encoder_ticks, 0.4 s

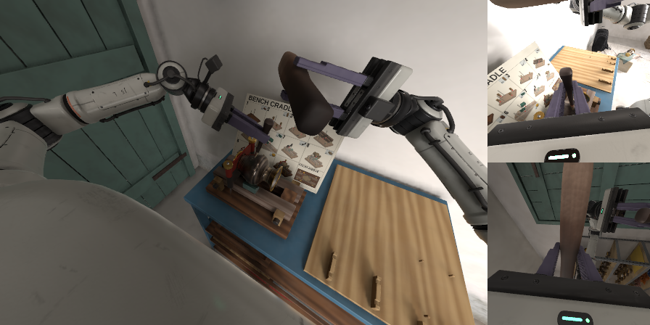R joints 67 12 -55 68 -22 73 20, 430 116 473, -49 83 26, -24 16 -96, 41. L joints 56 75 -52 114 -61 50 146, 478 181 298, 34 -77 -54, -88 -46 11, 18. Torso joints 354. Base. Head 31 47. Camera 138 41 582, 58 35 -74, 52 -86 0
2814,2186,1417,2827,1802,2875,2280,41,2688,2899,1461,3341,1350,2621,3712,18,354,0,0,2048,2403,2588

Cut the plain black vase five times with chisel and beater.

2813,2184,1419,2825,1803,2876,2275,32,2654,2918,1460,3355,1367,2579,3674,0,354,0,0,2048,2402,2588
